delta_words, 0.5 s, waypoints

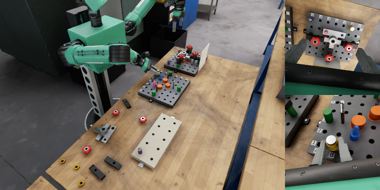R 77 767 1079, 82 56 -12, -15 0 -99, 25. L 232 538 1306, -1 100 0, 51 0 86, 110. Base. Camera 824, -3 67 74, 100 4 0

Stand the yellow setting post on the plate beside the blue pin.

R down 3 close 25 L right 0 B500500500
